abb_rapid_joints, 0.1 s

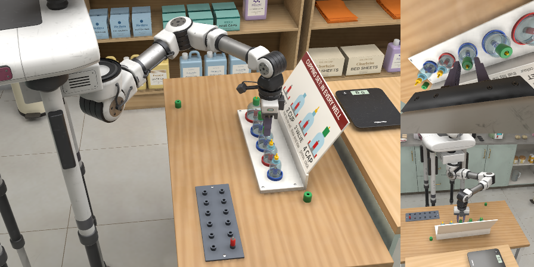R joints -38 102 85 104 77 91 135, 714 -126 93, 0 -1 -100, 36 93 0, 32. Torso joints 539. Base. Camera 163 -1193 991, 24 76 -61, 95 -31 -2
MoveAbsJ [-38.3,102.1,85.1,104.0,77.0,91.4,134.7], vmax, fine, tool0;
g_MoveTo 32.4;
Set_torso [539.4];
Set_base [0.0,0.0,0.0];

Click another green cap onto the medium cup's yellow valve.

g_MoveTo 0.4;
